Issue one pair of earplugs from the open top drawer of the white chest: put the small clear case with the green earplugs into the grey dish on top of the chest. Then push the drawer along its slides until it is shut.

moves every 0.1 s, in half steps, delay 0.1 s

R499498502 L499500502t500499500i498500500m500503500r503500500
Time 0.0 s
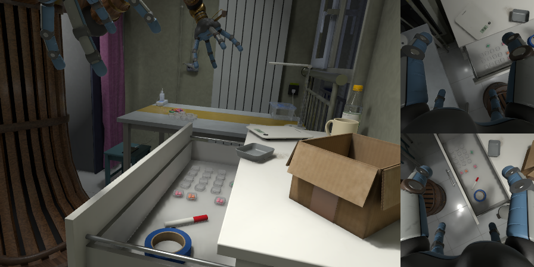C516 R451499401535583543519539410195t500390679i609500679m500609679r391500679e334487355 L520499572546584469509462408196t500610679i610500679m500390679r390500679e463434494

Lt500496501i492500502m500508502r508500502
Lt500476508i484500505m500516505r516500505
Lt500476507i484500504m500516504r516500504
Lt500475506i484500504m500516504r516500504
Lt500475503i484500503m500516503r516500503
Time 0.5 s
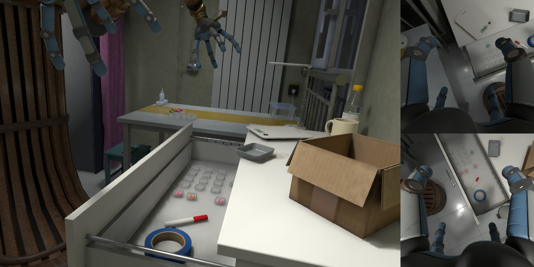C516 R451499401535583543519539410195t500390679i609500679m500609679r391500679e334487355 L520499572546584470509462408167t500591685i596500683m500404683r404500683e463434494

Lt500477502i484500502m500516502r516500502
Lt500482500i484500501m500516501r516500501
Lt500489499i484500501m500516501r516500501
Lt500492498i484500500m500516500r516500500
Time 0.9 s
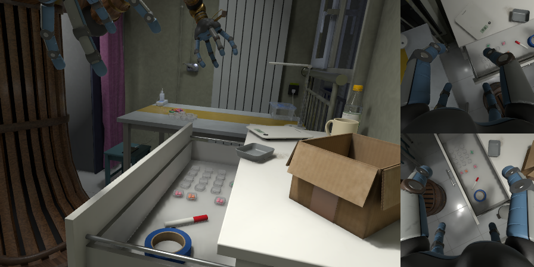C516 R451499401535583543519539410195t500390679i609500679m500609679r391500679e334487355 L520499572546584470509462408121t500563688i578500685m500423685r423500685e463434494

Lt500492497i484500499m500516499r516500499
Lt500491497i484500499m500516499r516500499
Lt500490496i484500498m500516498r516500498
Lt500490495i487500497m500513497r516500497
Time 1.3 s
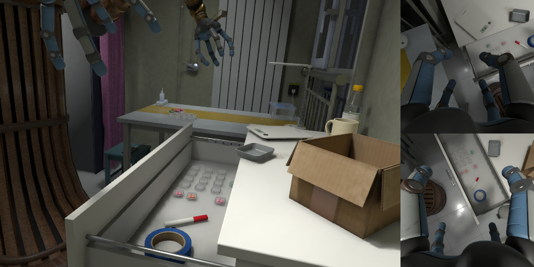C516 R451499401535583543519539410195t500390679i609500679m500609679r391500679e334487355 L520499572546584470509462408090t500552685i558500685m500442685r442500685e463434494

Lt500491495r515500497
Li494500498m500506498r515500496
L497498503i494500497m500505497r515500495
Lm500505497r515500494
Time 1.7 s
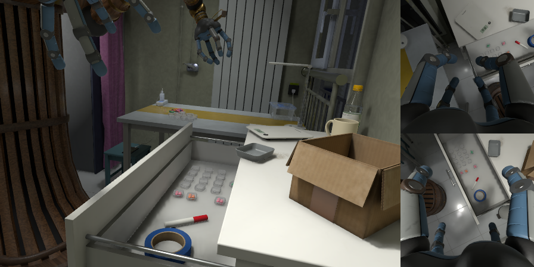C516 R451499401535583543519539410195t500390679i609500679m500609679r391500679e334487355 L520499572546584470509462408066t500540679i546500682m500455682r460500682e463434494

Li496500498r514500494
Li498500499m500502499r514500494
Lr513500493
Lr513500493
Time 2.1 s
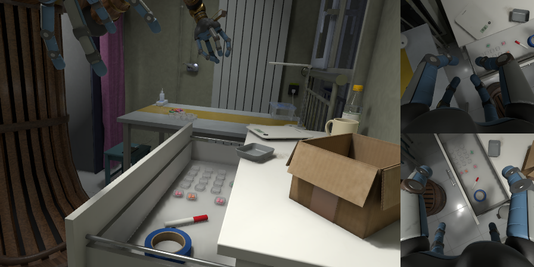C516 R451499401535583543519539410195t500390679i609500679m500609679r391500679e334487355 L520499572546584470509462408060t500540679i540500680m500460679r478500675e463434494

L499508496r513500492
L500522487r512500492
L501538477r512500491
L503552468r511500491
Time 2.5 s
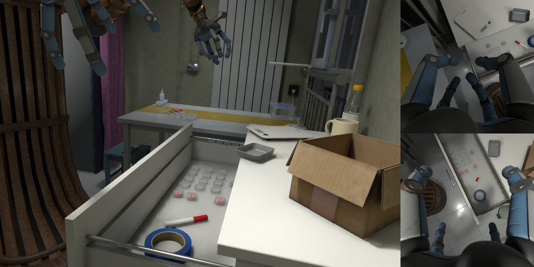C516 R451499401535583543519539410195t500390679i609500679m500609679r391500679e334487355 L520502571546584470509462408060t500540679i540500679m500460679r494500665e463435492

L504566457501504498500r511500490
L502576449505510494500r510500490e474548456
L503582447508514493500r510500489e469552453
L503582447510516493500r509500489
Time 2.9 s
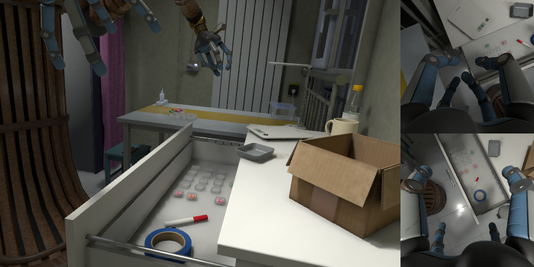C516 R451499401535583543519539410195t500390679i609500679m500609679r391500679e334487355 L521516561546583469505463407060t500539679i540500679m500460679r507500654e459444485

L503582447512520490500r509500489
L503584447513524488500r508500489
L503584447513524488500r508500488e464570463
L505582446512522490500r507500488
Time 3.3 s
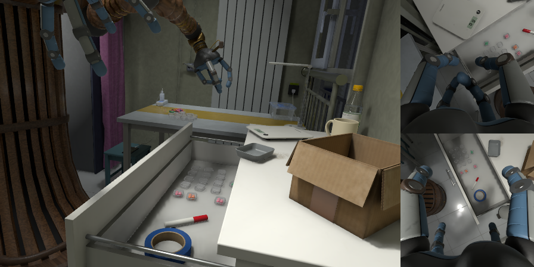C516 R451499401535583543519539410195t500390679i609500679m500609679r391500679e334487355 L522535549547583470488472405060t500539679i540500679m500460679r518500641e452459475

L505580446512522490500r506500488
L507582446513524488500r505500489
L509582445513524488500r503500491e452574473
L507582446514524490500r502500493e454566478
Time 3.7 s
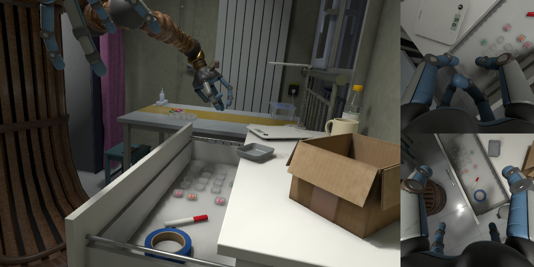C516 R450499401535583543519539410195t500390679i609500679m500609679r391500679e334487355 L524551538548582469472481406060t500539679i540500679m500460679r525500628e443474468

L509582445512522490500r500500494
L509582445511520488500r500500495
L511582445510518491500r499500495
L511580445507514494500r499500495e463554494
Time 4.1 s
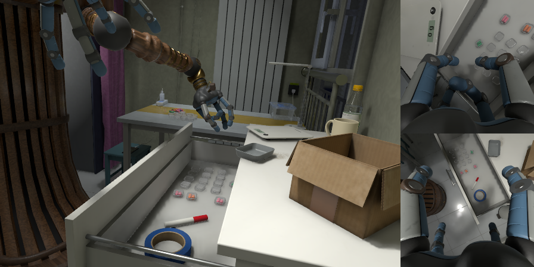C516 R451499401535583543519539410195t500390679i609500679m500609679r391500679e334487355 L526572523549581469453495412060t500539679i540500679m500460679r527500618e432490464

L513578446503508495500e470542497
L514576448501504498500e477534499
L513570454e481530499
L513560461e489528503
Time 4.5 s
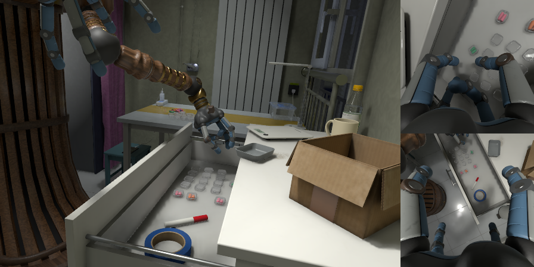C516 R450499401535583543519539410195t500390679i609500679m500609679r391500679e334487355 L529590511549581468446500416060t500539679i540500679m500460679r526500613e425500463

L514550469e493522504
L512538476e497518505
L509526487e501512504
L507516494
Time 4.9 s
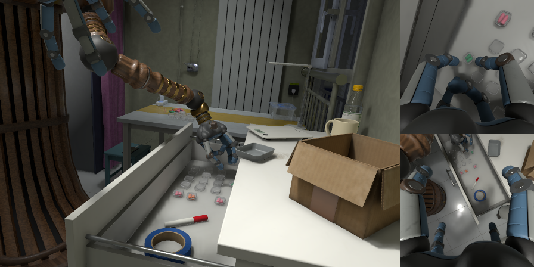C516 R451499401535583543519539410195t500390679i609500679m500609679r391500679e334487355 L532601503549581468446500416060t500539679i540500679m500460679r526500613e424505464

L505506496
hold
hold
hold
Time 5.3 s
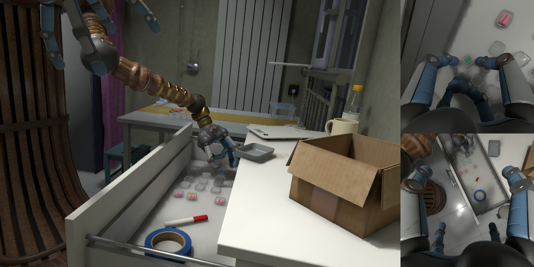C516 R450499401535583543519539410195t500390679i609500679m500609679r391500679e334487355 L533604502549581468446500416060t500539679i540500679m500460679r526500613e424506464

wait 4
L508506498
L515516493
L522528489
L527534486499498498500
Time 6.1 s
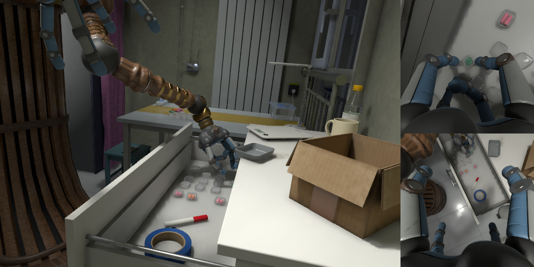C516 R450499401535583543519539410195t500390679i609500679m500609679r391500679e334487355 L535605501549581468446500416060t500539679i540500679m500460679r526500613e425507465

L525536486
L520532490
L513522494500500500500
L508516498
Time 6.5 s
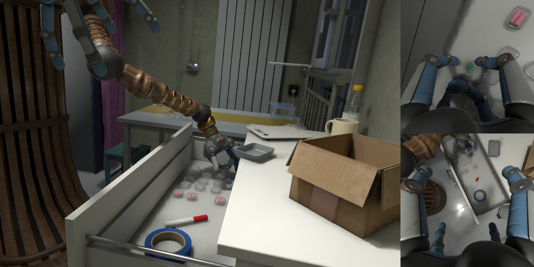C516 R451499401535583543519539410195t500390679i609500679m500609679r391500679e334487355 L540613498550581468447500415060t500539679i540500679m500460679r526500613e427511468

L504508499e509500503
hold
hold
hold
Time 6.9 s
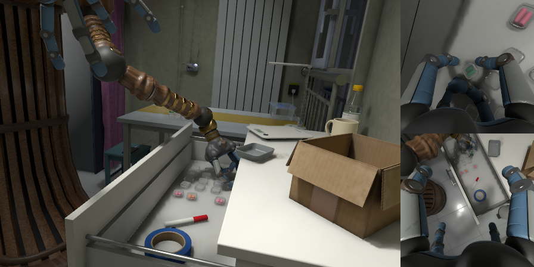C516 R450499401535583543519539410195t500390679i609500679m500609679r391500679e334487355 L542615497550581469447500415060t500539679i540500679m500460679r526500613e429511468

hold
L499504502
L498508501500502500500
L498510501
L499510502
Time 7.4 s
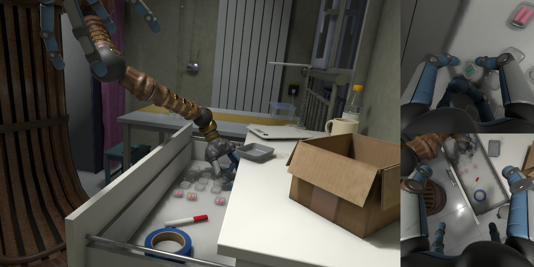C516 R450499401535583543519539410195t500390679i609500679m500609679r391500679e334487355 L541616497550581468446500416060t500539679i540500679m500460679r526500613e429512469

L499510502
L499498502
Lm499500500
hold
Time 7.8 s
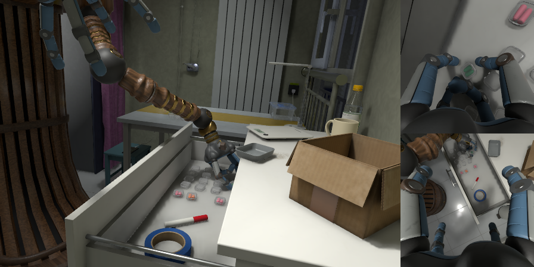C516 R450499401535583543519539410195t500390679i609500679m500609679r391500679e334487355 L541617497550581468446500416060t500539679i540500679m500460679r526500613e429513469

L500500500
Lt500499500
Lt500499499
Lt500499499
L499496502
L499494502t500501500m500499500
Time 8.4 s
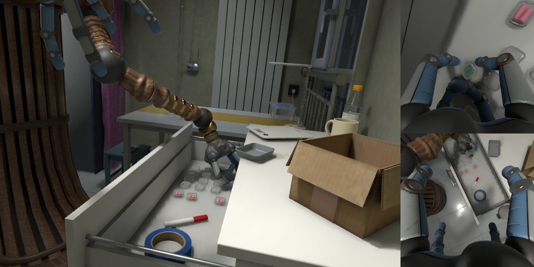C516 R451499401535583543519539410195t500390679i609500679m500609679r391500679e334487355 L541617497550581468446500416059t500538678i540500679m500460679r526500613e428513469

Lt500501501
Lt500501501
hold
Lt500493500m500508500
Lt500488500m500506501
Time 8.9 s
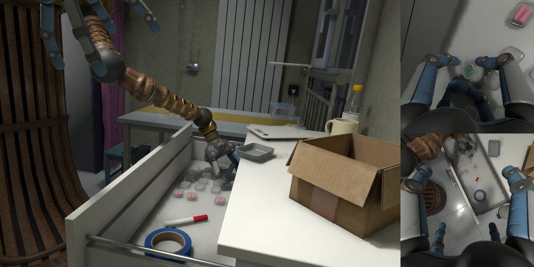C516 R450499401535583543519539410195t500390679i609500679m500609679r391500679e334487355 L541617497550581468446500416060t500539679i540500679m500460679r526500613e428513469

Lm500506501
Lm500507501
hold
Lm500507500
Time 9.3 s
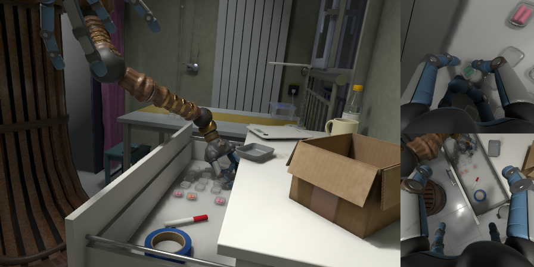C516 R450499401535583543519539410195t500390679i609500679m500609679r391500679e334487355 L541617497550581468446500416040t500528679i540500679m500468680r526500613e428513469

Lm500509498
hold
Lm500506498
Lt500498499m500508498
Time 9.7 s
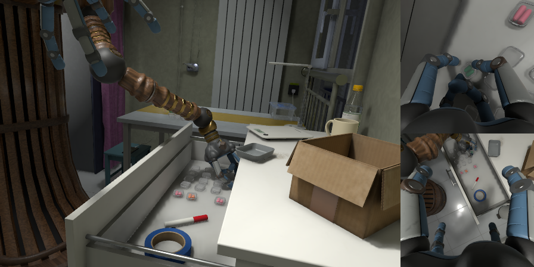C516 R450499401535583543519539410195t500390679i609500679m500609679r391500679e334487355 L541617497550581468446500416034t500529679i540500679m500475680r526500613e428513469

Lt500496498m501510497
Lt500494498m501510497
Lt500491497m500510496
Lt500489496m499510495
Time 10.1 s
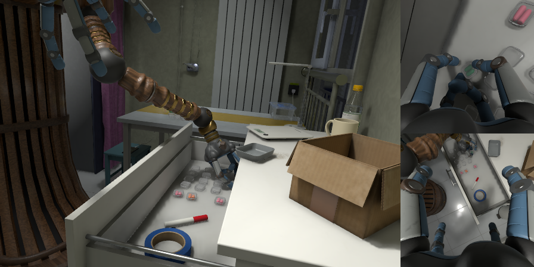C516 R450499401535583543519539410195t500390679i609500679m500609679r391500679e334487355 L541617497550581468446500416032t500529679i540500679m501478680r526500613e428513469

L497494503
L493486506
L488472510
L481460512
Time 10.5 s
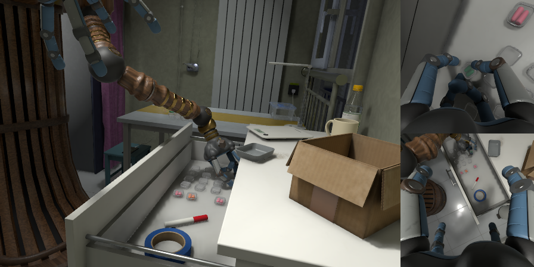C516 R451499401535583544519539410195t500390679i609500679m500609679r391500679e334487355 L540614498550581468446500416031t500526679i540500679m500476680r526500613e428512468

L471450509
L463440501e474462476
L456428492e466450470
L452418487e457442467
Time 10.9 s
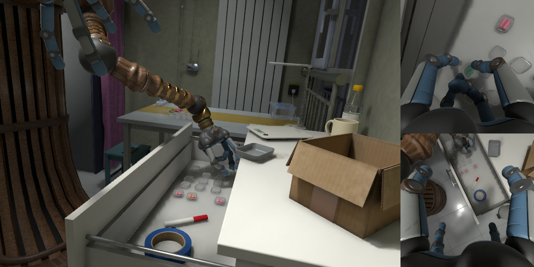C516 R450499401535583544519539410195t500390679i609500679m500609679r391500679e334487355 L533602498550581468446500416031t500526679i540500679m500476680r526500613e423506464

L453414481e453438468
L455412474500498500500e450432471
L463412467500494500500
L469412459500490500500
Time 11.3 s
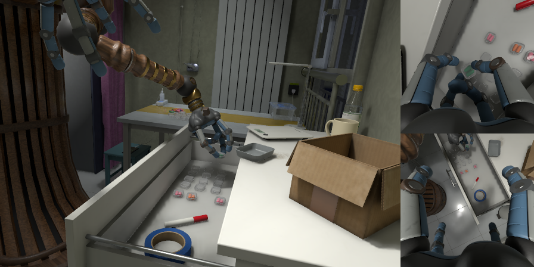C516 R450499401535583544519539410195t500390679i609500679m500609679r391500679e334487355 L523584493551580469447501415031t500526679i540500679m500476680r526500613e412492457

L479414450498484499500
L491416442497480497500e442408486
L508424435499480498500
L524432428499480498500
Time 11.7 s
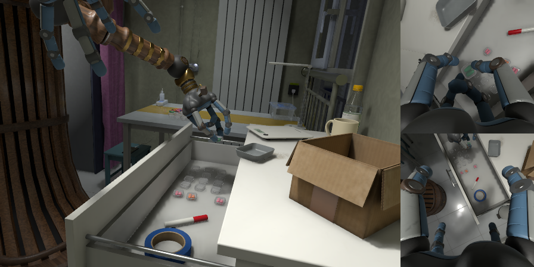C516 R450499401535583544519539410195t500390679i609500679m500609679r391500679e334487355 L519565482555579474458500409031t500526679i540500679m500476680r526500613e398474452

L538448426499480496500
L550460424499480496500
L559474426499480496500e530450510
L564484429499482496500
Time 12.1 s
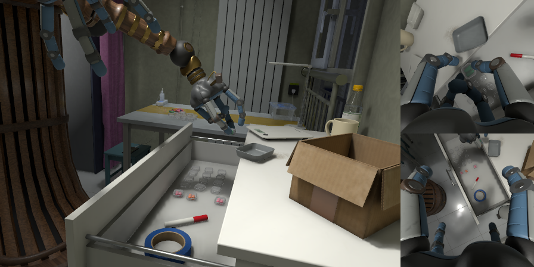C516 R451499401535583543519539410195t500390679i609500679m500609679r391500679e335487355 L529555465560578483472500404031t500526679i540500679m500476680r526500613e394458453

L565496437499486496500
L559504447499492498500
L549512462499496498500
L540518473
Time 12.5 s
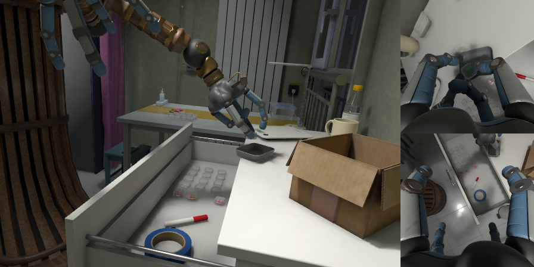C516 R451499401535583543519539410195t500390679i609500679m500609679r391500679e334487355 L543554451563577489482500402031t500526679i540500679m500476680r526500613e404452455

L526518484e535520504
L514516492
L504510499
hold
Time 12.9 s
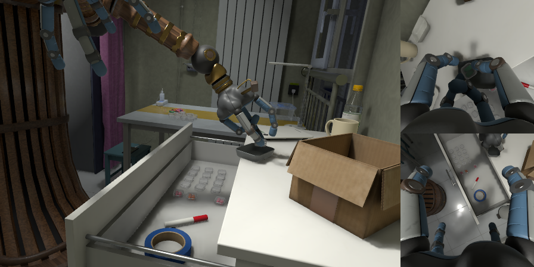C516 R451499401535583543519539410195t500390679i609500679m500609679r391500679e334487355 L549558447563577489482500402031t500526679i540500679m500476680r526500613e411455456

L499500502
hold
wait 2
L499506504
L499514502
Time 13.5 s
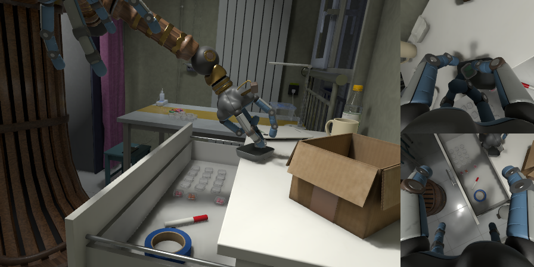C516 R451499401535583543519539410195t500390679i609500679m500609679r391500679e334487355 L549558447563577489482500402031t500526679i540500679m500476680r526500613e411456456

L499518502
L499518502498500501500
L499516502
L499514502
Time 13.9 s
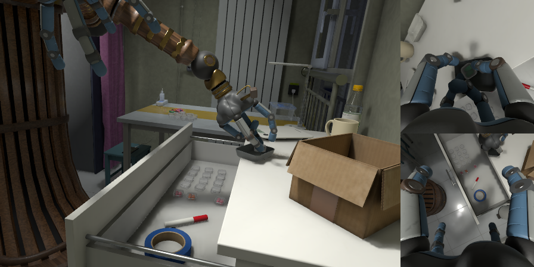C516 R451499401535583543519539410195t500390679i609500679m500609679r391500679e334487355 L548562447563577488482500402031t500526679i540500679m500476680r526500613e411459456

L497512505
L497508505
L499504502
hold
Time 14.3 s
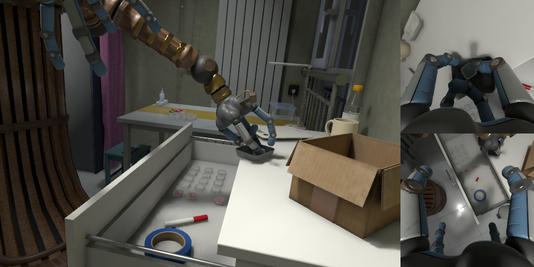C516 R450499401535583543519539410195t500390679i609500679m500609679r391500679e334487355 L548565447563577488482500402031t500526679i540500679m500476680r526500613e412461455

hold
hold
Lt500509498m500493500
hold
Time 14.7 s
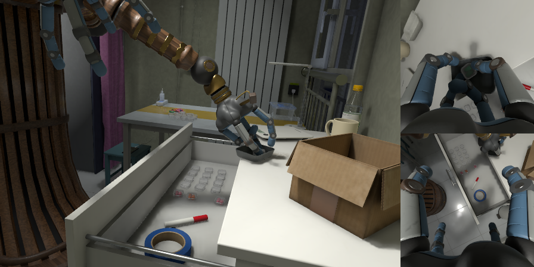C516 R450499401535583543519539410195t500390679i609500679m500609679r391500679e334487355 L548565447563577488482500402031t500526679i540500679m500476680r526500613e412461455

Lt500509498
Lt500508500m500493500
Lt500502501
Lt500499502m500497499
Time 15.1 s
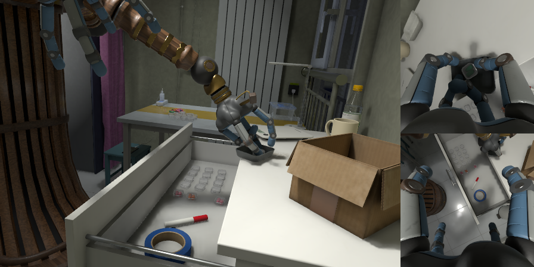C516 R450499401535583543519539410195t500390679i609500679m500609679r391500679e334487355 L548565447563577488482500402048t500536677i540500679m500469680r526500613e412461455

Lm500498499
Lt500498501
hold
hold
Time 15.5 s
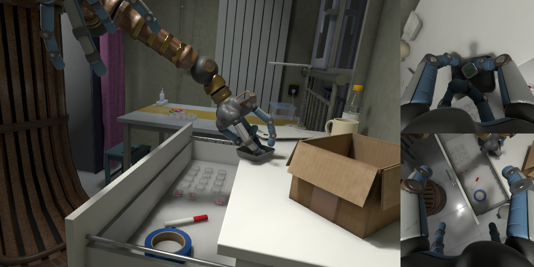C516 R450499401535583543519539410195t500390679i609500679m500609679r391500679e334487355 L548565447563577488482500402050t500535679i540500679m500466679r526500613e412461455

R499508511 L499486504
R497518520 L499472504
R497534530498500499500 L498458507e504468505
R496548541494500495500 L494446514e502460506
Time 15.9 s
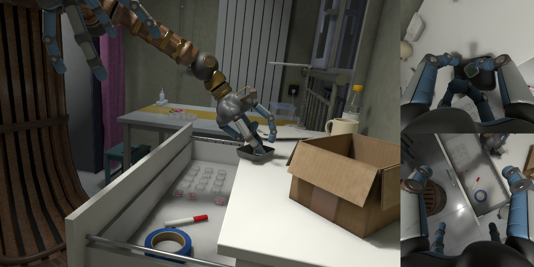C516 R450501402535583543519539410195t500390679i609500679m500609679r391500679e334489355 L548562447563577488482499402050t500535679i540500679m500465679r526500613e411459456

R495564554489498493500 L488434529e489454505
R495574560483496491500 L478428544e481448506
R494580564478496488500 L472428559e477448507
R494580564473494485500 L472430567e475450507
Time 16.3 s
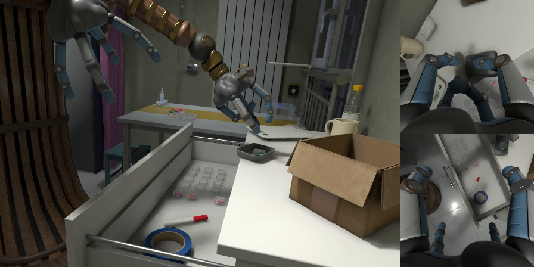C516 R450517414539585535523528407195t500390679i609500679m500609679r391500679e332497356 L545547454563576488482499402050t500535679i540500679m500465679r526500613e407448457

R494580562470494484500 L471442565e481458508
R492578563470494482500 L474452558e480480502
R490578566470494482500 L479462550e477506494
R488576566470494484500 L483470541e484508496
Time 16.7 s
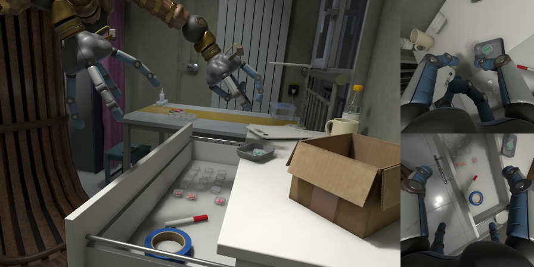C516 R449536427549585518529503404195t500390679i609500679m500609679r391500679e332504358 L539534467563576487482499402050t500535679i540500679m500465679r526500613e401439458

R488576566470494484500 L488480531
R488576566470494484500 L492486523
R487576567470494484500e533548526 L495492512
R486576565470496482500e538548530
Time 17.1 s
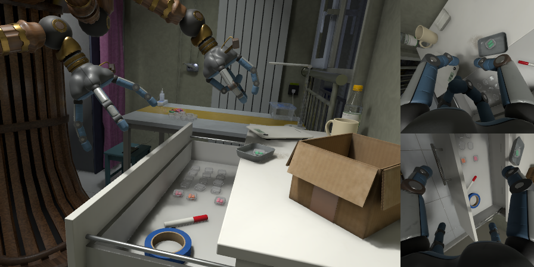C516 R447553441559581501532478408195t500390679i609500679m500609679r391500679e337514362 L537530473563577488482499402050t500535679i540500679m500465679r526500613e398439458

R487578567471496481500e543552537
R487578569473494485500e548554542
R488578566476496488500e547556544
R490580564482496489500e542552550
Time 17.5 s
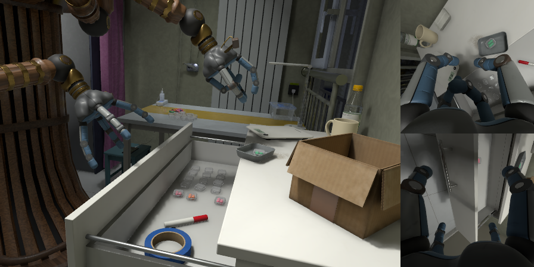C516 R444570455569571488532455416195t500390679i609500679m500609679r391500679e347525371 L536530473563577488482500402050t500535679i540500679m500465679r526500613e398438458

R494584562489498493500e531552549
R496584557495500497500e525552549
R502578548498500499500e518544540
R509570537e512534532
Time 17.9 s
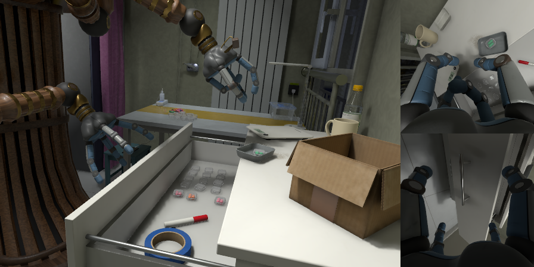C516 R443588468573567483530447420195t500390679i609500679m500609679r391500679e355537382 L536530473563577488482500402050t500535679i540500679m500465679r526500613e398438458

R515558523e507522523
R517546514
R514532506
R511518503
